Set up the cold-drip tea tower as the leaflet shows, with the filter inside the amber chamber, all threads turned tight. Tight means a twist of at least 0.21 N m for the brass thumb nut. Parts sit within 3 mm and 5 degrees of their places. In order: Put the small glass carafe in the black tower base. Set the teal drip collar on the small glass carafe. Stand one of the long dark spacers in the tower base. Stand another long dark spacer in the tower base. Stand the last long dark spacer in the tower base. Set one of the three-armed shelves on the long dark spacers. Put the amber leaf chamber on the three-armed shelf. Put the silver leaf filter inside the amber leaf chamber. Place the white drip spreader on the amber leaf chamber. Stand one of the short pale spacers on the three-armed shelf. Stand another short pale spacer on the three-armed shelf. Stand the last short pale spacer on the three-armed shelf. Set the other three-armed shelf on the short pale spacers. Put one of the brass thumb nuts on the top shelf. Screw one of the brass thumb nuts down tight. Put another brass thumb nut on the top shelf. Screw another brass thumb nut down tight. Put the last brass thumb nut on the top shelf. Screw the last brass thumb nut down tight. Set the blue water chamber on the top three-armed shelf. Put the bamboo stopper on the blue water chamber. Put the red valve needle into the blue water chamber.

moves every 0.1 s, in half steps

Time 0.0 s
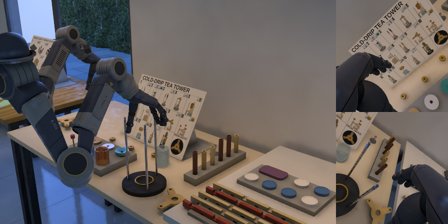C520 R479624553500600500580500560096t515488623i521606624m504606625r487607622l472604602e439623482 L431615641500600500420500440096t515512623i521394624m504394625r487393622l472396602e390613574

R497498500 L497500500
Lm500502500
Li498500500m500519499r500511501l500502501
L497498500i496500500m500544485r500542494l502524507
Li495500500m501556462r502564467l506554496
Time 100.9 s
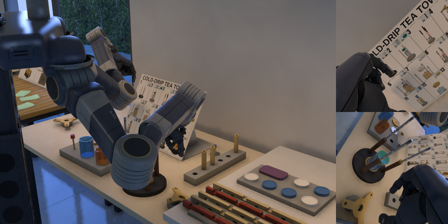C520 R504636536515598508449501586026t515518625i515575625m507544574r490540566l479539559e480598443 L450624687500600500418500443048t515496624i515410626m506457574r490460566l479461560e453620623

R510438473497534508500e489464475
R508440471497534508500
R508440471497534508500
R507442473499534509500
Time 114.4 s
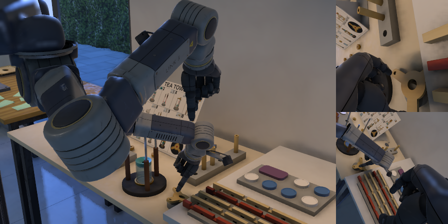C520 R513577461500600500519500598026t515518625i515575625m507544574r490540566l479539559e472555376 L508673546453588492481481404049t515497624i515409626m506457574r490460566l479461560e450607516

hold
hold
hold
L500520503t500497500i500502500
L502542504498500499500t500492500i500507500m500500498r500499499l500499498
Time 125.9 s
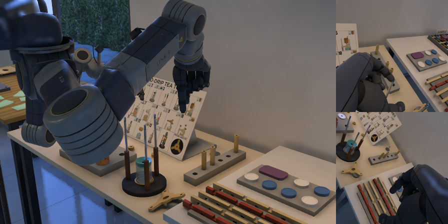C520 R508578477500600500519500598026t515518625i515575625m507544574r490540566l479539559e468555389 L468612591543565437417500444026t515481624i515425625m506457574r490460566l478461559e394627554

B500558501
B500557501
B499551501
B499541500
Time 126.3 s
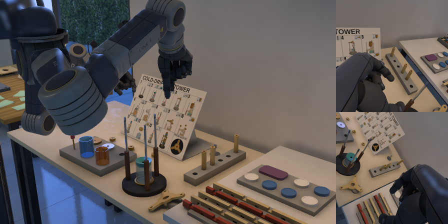C520 R499577501500600500518500598026t515518625i515575625m507544574r490540566l479539559e459555413 L459613615543564437418499443026t515481624i515425625m506457574r490460566l478461559e386628577

B500528500
B500514500
hold
hold
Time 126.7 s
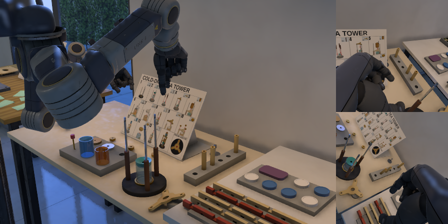C520 R498577506500600500519500598026t515518625i515575625m507544574r490540566l479539559e456556420 L457612619543564437418500443026t515481624i515425625m506457574r490460566l478461559e384628584

hold
hold
hold
hold
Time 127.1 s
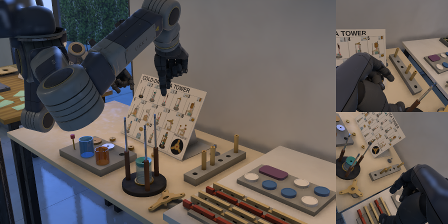C520 R498577505500600500519500598026t515518625i515575625m507544574r490540566l479539559e457555420 L457612619543564437418500443026t515481624i515425625m506457574r490460566l478461559e384628584

hold
hold
R497526508498498496500t500503500i500498500
R495556521496494492500t500506500i500495500
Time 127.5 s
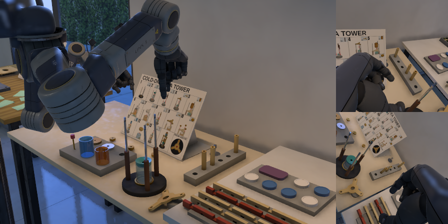C520 R498582506502600499517501598024t515520625i515574625m507544574r490540566l479539559e457556420 L457612619543564437418500443026t515481624i515425625m506457574r490460566l478461559e384628584

R494580533495492489500e509532509
R495594538493490485500t500505500i500495500e510534510
R494602540493490483500e514536515
R492604539493490483500t500507499i500493499m500500498r500500498l500501499e514540515
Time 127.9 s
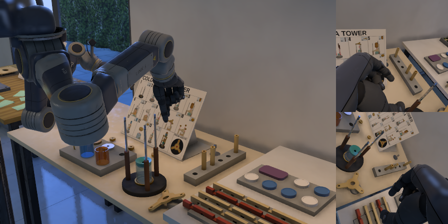C520 R497603514512599494510505599016t515525625i515568626m507544574r490540566l479539559e459564422 L458612619543564437418500443026t515481624i515425625m506457574r490460566l478461559e384627584

R492604539492488480500t500501500i500498500m500500501r499500500l500501500e516542519
R492604539492488480500t500505499i500494499m500500499r500500499l500500499e518544523
R492604539493488478500t500498500i500502500m500500502r500500501l500500501e516550526
R492606539493488478500
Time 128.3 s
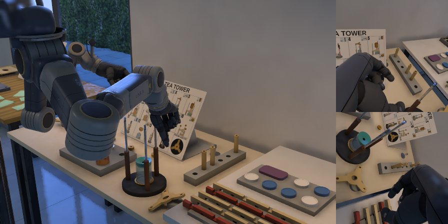C520 R497626523527596490502509600011t515528624i516565625m507544574r490540565l479539559e463574427 L458612619543564437418500443026t515481624i515425625m506457574r490460566l478461559e383628584

R492604539493488478500
R493604537495488479500
R493606537496488478500
R493606537497490480500
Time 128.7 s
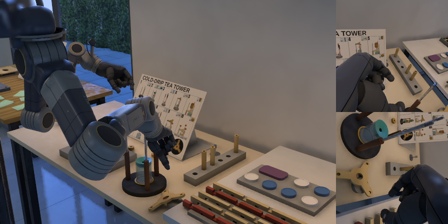C520 R496649531542590490495513599014t515526624i516567625m507544575r490540566l479539559e463588434 L457612619543564437418500443026t515481624i515425625m506457574r490460566l478461559e383628584

R493604534498492482500
R494600533497492483500
R494586525498494489500
R496568517500496493500
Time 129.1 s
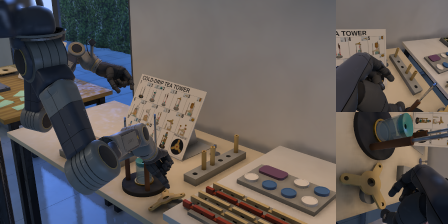C520 R496669538551585491492516598014t515526624i516567625m507544575r490540566l479539560e458602442 L457612619543564437418500443026t515481624i515425625m506457574r490460566l478461559e383628584

R498538506
hold
hold
hold
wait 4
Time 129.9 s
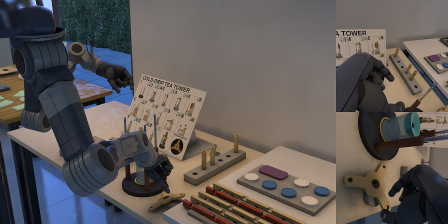C520 R496672538552585491491515598014t515526624i516567625m507544575r490540566l479539560e457605444 L457612619543564437418500443026t515481624i515425625m506457574r490460566l478461559e383628584

R497516505498500499500
R492532511
R487542515
R487544515
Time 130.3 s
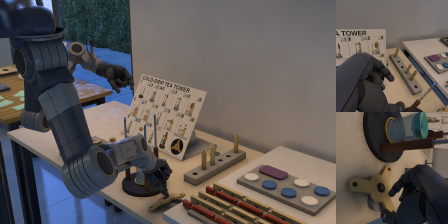C520 R495678540553585490492516598014t515526624i516567625m507544575r490540566l479539560e455608447 L457612619543564437418500443026t515481624i515425625m506457574r490460566l478461559e383628584

R493538510501500498500
R500530503
R503522500
R504514498
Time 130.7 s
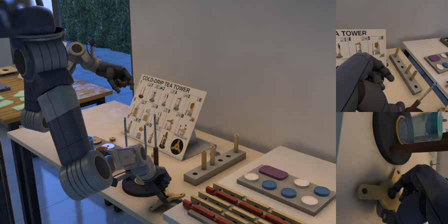C520 R494685541553584491492516598014t515526624i516567625m507544575r490540566l479539560e453611450 L457612619543564437418500443026t515481624i515425625m506457574r490460566l478461559e383628584

R502508497
Ri499500500
hold
hold
R498500496
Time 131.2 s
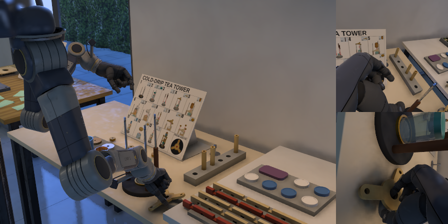C520 R494686541553584491491516598014t515526624i515568625m507544575r490540566l479539560e453611450 L457612619543564437418500443026t515481624i515425625m506457574r490460566l478461559e383628584

R493500495
R492502494i500498500
R491502496
R491502496
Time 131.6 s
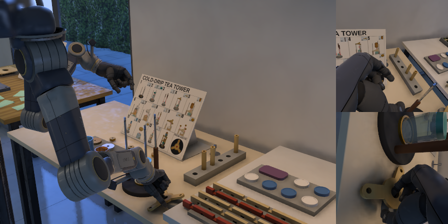C520 R493686540553584491492516598014t515526624i515567625m507544575r490540566l479539560e451611449 L458612619543564437418500443026t515481624i515425625m506457574r490460566l478461559e383628584

R490502497
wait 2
R498498499
hold
Rt500503500i501496500
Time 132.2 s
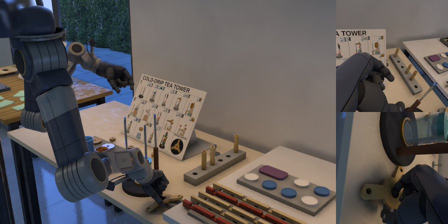C520 R492687540553584491492516598014t515526624i515567625m507544575r490540566l479539560e451612449 L457612619543564437418500443026t515481624i515425625m506457574r490460566l478461559e383628584

R501500498501494506500t500504500
R504496501503490510500i500495500
R506496502503494507500t500504500i500495500
R502498501i500495500
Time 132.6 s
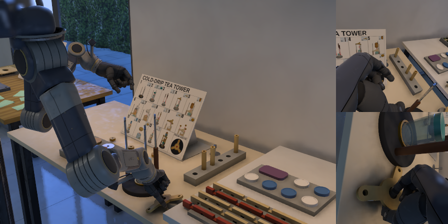C520 R493687540549587494487514598008t515530624i515562626m507544575r490540566l479539560e457607448 L458612619543564437418500443026t515481624i515425625m506457574r490460566l478461559e383628584

R498498499t499500500i500499500
Rt500508498i501493497m500500498r500500499l500500499
Rt501515495i502485494m500500497r500500497l500500497
Rt502520493i503482492l501500497
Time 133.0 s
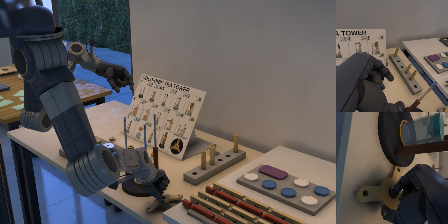C520 R493686540549587494487514598006t515531624i516560625m507544573r490540565l478539558e458607448 L457612619543564437418500443026t515481624i515425625m506457574r490460566l478461559e383628584

Ri503483494m500500497r500500497
Ri503482494m500500497r500500497l501501498
Rm500500497l501501498
Ri503482493m500500497r500500497l500500498
Rm500500497r500500497l500500498
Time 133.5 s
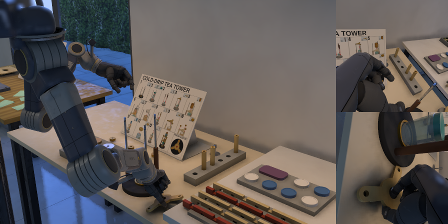C520 R493686540549587494487514598005t515531624i516560625m507544568r490540560l479540554e458607448 L457612619543564437418500443026t515481624i515425625m506457574r490460566l478461559e383628584

hold
Rm500500497r500501498l500501498
hold
R498494499m500500497r500501498l500501498
R498488499
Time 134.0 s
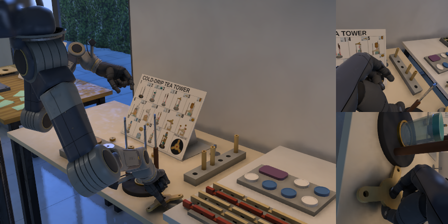C520 R493686540549587494487514598005t515531624i516560625m507544564r491541557l478541552e458607448 L457612619543564437418500443026t515481624i515425625m506457574r490460566l478461559e383628584

R498480499
R500472497m499501498r499501499
R501470498
R501468498
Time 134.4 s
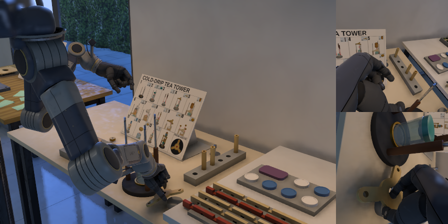C520 R493680540549587494487514598006t515531624i516560625m506545562r490542556l478541551e459605446 L457612619543564437418500443026t515481624i515425625m506457574r490460566l478461559e383628584

R498474499r500502500
hold
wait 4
R497500500
hold
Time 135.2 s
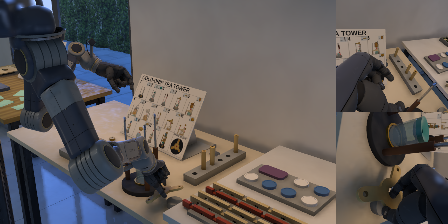C520 R493678540549587494487514598006t515531624i516560625m506545562r490543556l478541551e460604445 L457612619543564437418500443026t515481624i515425625m506457574r490460566l478461559e383628584

hold
hold
R497470500
R497440500
R498416499
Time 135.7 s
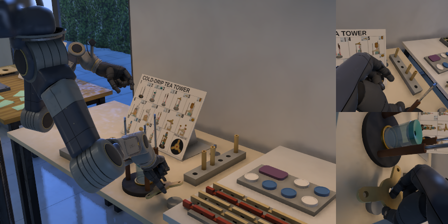C520 R493672540550587494487514598006t515531624i516560625m506545562r490543556l478541551e461602444 L457612619543564437418500443026t515481624i515425625m506457574r490460566l478461559e383628584

R500402500e522466483
R499394502
R497392500
R497392500502502501500
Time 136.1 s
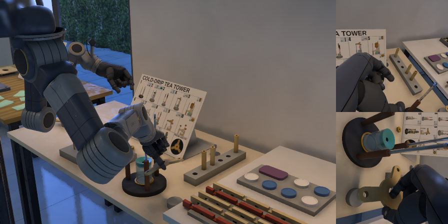C520 R493649540549587494487514598006t515531624i516560625m506545562r490543556l478541551e466594441 L457612619543564437418500443026t515481624i515425625m506457574r490460566l478461559e384627584

R495394504500506503500
R491406513503518507500
R485420524505530511500
R481434533506534512500
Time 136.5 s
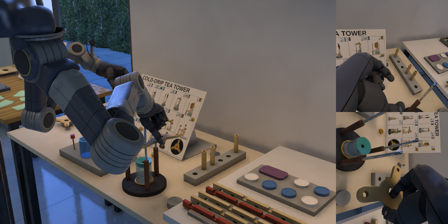C520 R491629542544589491499511599006t515531624i516560625m506545562r490543556l478541551e473591445 L457612619543564437418500443026t515481624i515425625m506457574r490460566l478461559e384627584

R477446540506534512500
R471458544507534510500t503519494
R469466547509534509500
R468472548509534509500e531510588
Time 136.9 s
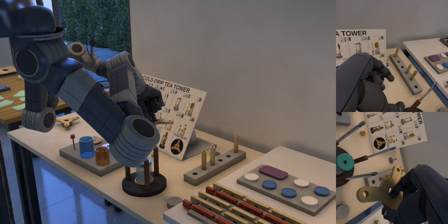C520 R485619552533593486523506597006t516531624i516560625m506545562r490543556l478541551e480596462 L458612619543564437418500443026t515481624i515425625m506457574r490460566l478461559e384627584

R469474547510536510500e527506590
R469474547511536508500e519506590
R468476548513534506500e512504590
R466482552511534505500
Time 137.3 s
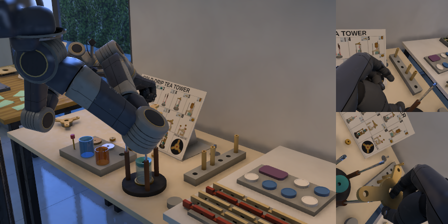C520 R478614562523596487548501588006t516531624i516560625m506545562r490543556l478541551e485597482 L457612619543564437418500443026t515481624i515425625m506457574r490460566l478461559e383628584

R464492550511534505500
R467516546512532504500
R474538536513530502500
R484546518509520501500
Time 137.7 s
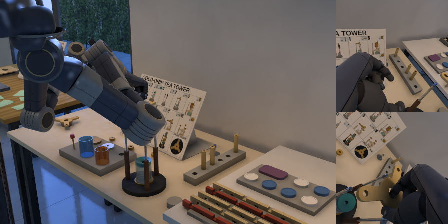C520 R472617573517598490568496573006t516531624i516560625m506545562r490543556l478541551e481600497 L457612619543564437418500443026t515481624i515425625m506457574r490460566l478461559e383628584

R492542504504510501500
R498526499
hold
hold
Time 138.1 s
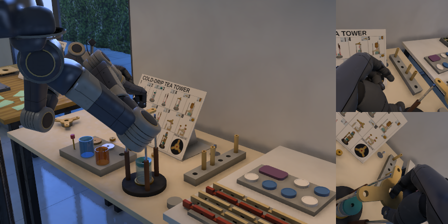C520 R471623574516598491571495570006t516531624i516560625m506545562r490543556l478541551e479603496 L457612619543564437418500443026t515481624i515425625m506457574r490460566l478461559e383628584

hold
hold
hold
R498498496
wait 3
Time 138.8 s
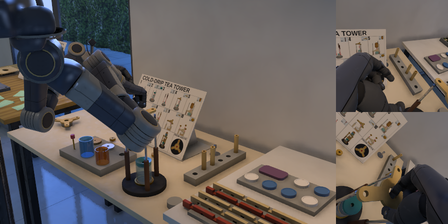C520 R471623573516598491571495570006t516531624i516560625m506545562r490543556l478541551e479603496 L457612619543564437418500443026t515481624i515425625m506457574r490460566l478461559e383628584

R500500500498506499500
R501502506496514499500e503490527
R501506506494514498500
R500508503497508498500
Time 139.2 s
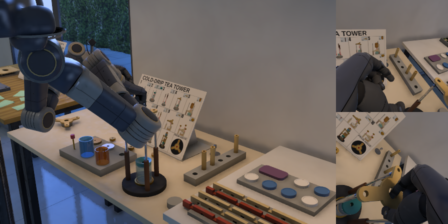C520 R471624574516598487576496565006t516531624i516560625m506545562r490543556l478541551e479602500 L457612619543564437418500443026t515481624i515425625m506457574r490460566l478461559e384627584

R500508500
R500508497
R498510496
R497510498
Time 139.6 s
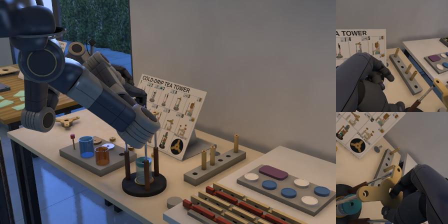C520 R471626574516598487577496564006t516531624i516560625m506545562r490543556l478541551e478603499 L457612619543564437418500443026t515481624i515425625m506457574r490460566l478461559e384628584

R498506499
hold
hold
hold
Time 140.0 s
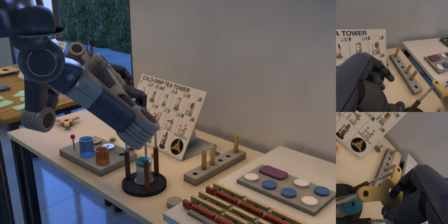C520 R471627574516598487577496564006t516531624i516560625m506545562r490543556l478541551e478603499 L457612619543564437418500443026t515481624i515425625m506457574r490460566l478461559e384628584

R498512499
R498524499
R498534496
R498540496
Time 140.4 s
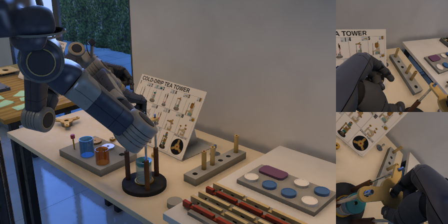C520 R471633574516598487577496564006t516531624i516559625m506545562r490543556l478541551e477605497 L457612619543564437418500443026t515481624i515425625m506457574r490460566l478461559e384627584

R500546497
R498544499e492510484
R498542499e493508485
R498542499e492510487
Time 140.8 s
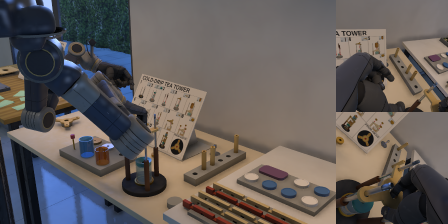C520 R471643574516598487577496564006t516531624i516559625m506545562r490543556l478541551e475608494 L457612619543564437418500443026t515481624i515425625m506457574r490460566l478461559e384627584

R498542499e490510486
R498542499e489510487
R497542498e491510489
R498540496
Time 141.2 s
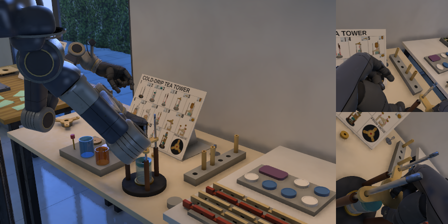C520 R471652574516598487577496564006t516531624i516559625m506545562r490543556l478541551e472610492 L457612619543564437418500443026t515481624i515425625m506457574r490460566l478461559e384628584

R500532497
R498526499
R498520499
R498514499
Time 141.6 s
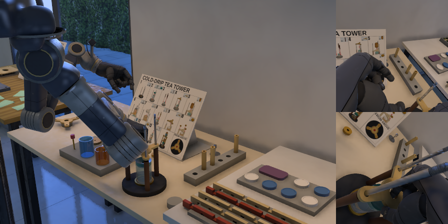C520 R471658574516598487577496564006t517531624i516559625m506545562r490543556l478541551e471611490 L457612619543564437418500443026t515481624i515425625m506457574r490460566l478461559e383628584

R498508499
hold
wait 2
R498498496t500510497i501491497
R496498495t500501500i500499500
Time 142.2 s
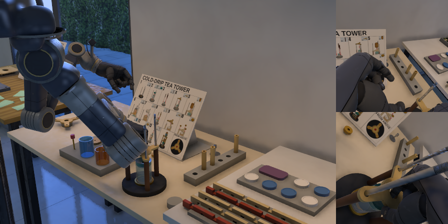C520 R471658574516598487577496564006t517531624i516560625m506545562r490543556l478541551e470612490 L457612619543564437418500443026t515481624i515425625m506457574r490460566l478461559e383628584

Rt500498500i500501500
R497496498499500502500t500497500i500502500
R497488498t500496500i500503500
R498478499t500497500i500502499
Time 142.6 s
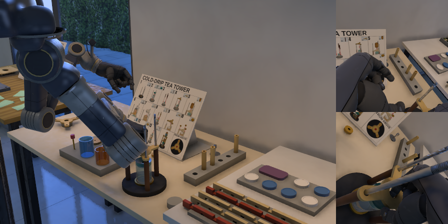C520 R471657574515598486577497564011t516529624i515564626m506545562r490543556l478541551e470612490 L457612619543564437418500443026t515481624i515425625m506457574r490460566l478461559e383628584

R498466499
R500454497i500502500m500500502r500499502l500499501e514488508
R498436499t499500500m500497504r500498505l501497503e520482514
R500420500m500499505r500499504l500498505e520480520
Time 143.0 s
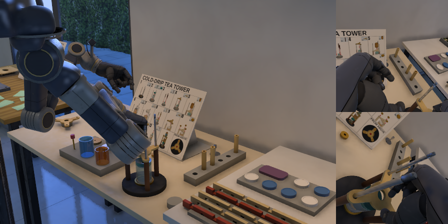C520 R471647574516598486577497564013t516527624i515566625m506544564r490542558l478540552e473609492 L457612619543564437418500443026t515481624i515425625m506457574r490460566l478461559e384628584

R498408499t499500500i500501500m500499508r500497504l500499503e522476528
R498402499r500498504l500500502e524472535
R498404499l501500502e525470537
R498418499m500500502e520472534
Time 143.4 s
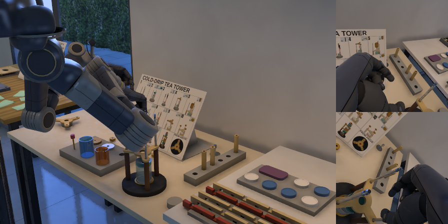C520 R471627574515598486577497564013t515527624i516567625m506543571r490539563l478539556e478604499 L457612619543564437418500443026t515481624i515425625m506457574r490460566l478461559e384627584

R498452499m500500502r500500502e512482521
Rm500500502l500500502
Rm500500502
R498500496r500501501
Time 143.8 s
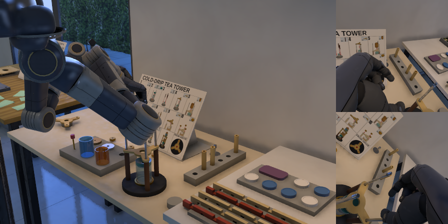C520 R471621574515598486577497564013t515527624i516567625m506543574r490539565l479539559e479601502 L457612619543564437418500443026t515481624i515425625m506457574r490460566l478461559e384627584

Rl500500501
Lt500503501i501496501m500500504
Lt500512502i502486502m499497520
Lt501519501i505477501m498477542
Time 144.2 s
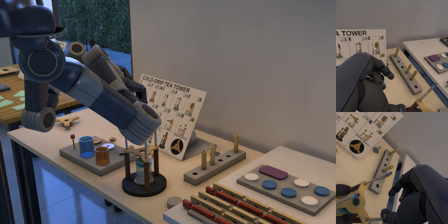C520 R471621574515598486577497564013t515527624i516567625m506543574r490540566l479539559e479601502 L457612619543564437418500443038t515489626i516416627m506457587r490460566l478461559e384627584

Lt501525498i506478499m500445545
Lt500519497i506486498m501447530
Lt500513497i504491497m502463509
Lm501483500
